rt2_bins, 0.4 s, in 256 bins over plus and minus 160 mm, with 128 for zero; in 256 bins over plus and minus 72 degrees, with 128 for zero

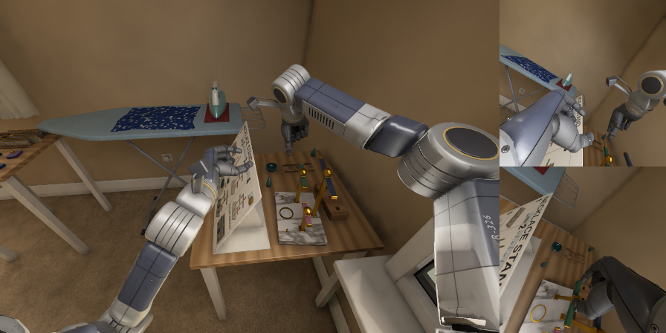R 650 -85 1011, -16 -12 -98, 97 -21 -13, 21, tips 15 22 124, 15 72 126, 6 44 74, -10 40 66, -21 39 60. L 506 54 1073, 64 -72 -26, -77 -61 -20, 21, tips 15 -21 124, 15 -72 125, 7 -44 74, -10 -41 66, -22 -39 60. Base. Head 4 39. Camera 119 7 1363, 77 6 -64, 7 -100 0

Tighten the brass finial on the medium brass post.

0 124 94 99 116 128 132 200 128 128 128 128 128 128 128 128 128 128 128 128 128 128 128 113 54 132 126 122 141 199 128 128 128 128 128 128 128 128 128 128 128 128 128 128 128 128 128 128 128 128
